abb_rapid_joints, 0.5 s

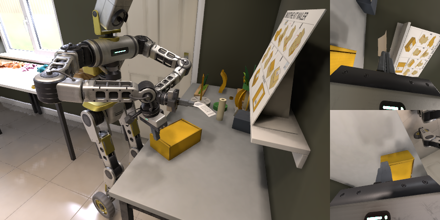R joints 83 47 -90 94 91 -75 -31, 486 -188 962, 5 20 -98, -97 23 0, 0. L joints 70 17 -111 107 -16 -114 20, 496 85 1003, 95 31 -5, 6 0 100, 0. Torso joints 466. Base. Camera 855 -672 1407, -50 73 -47, 82 57 2
T_ROB_R: MoveAbsJ [83.1,46.9,-90.4,93.7,91.2,-74.6,-31.0], vmax, fine, tool0;
T_ROB_R: g_MoveTo 0.0;
T_ROB_L: MoveAbsJ [70.1,17.1,-111.1,107.4,-15.6,-113.7,20.4], vmax, fine, tool0;
T_ROB_L: g_MoveTo 0.0;
Set_torso [466.3];
Set_base [0.0,0.0,0.0];

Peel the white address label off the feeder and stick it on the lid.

T_ROB_R: MoveAbsJ [83.0,46.9,-90.4,93.7,91.1,-74.5,-31.0], vmax, fine, tool0;
T_ROB_R: g_MoveTo 0.2;
T_ROB_L: MoveAbsJ [50.9,3.8,-101.6,97.7,-35.7,-114.1,7.1], vmax, fine, tool0;
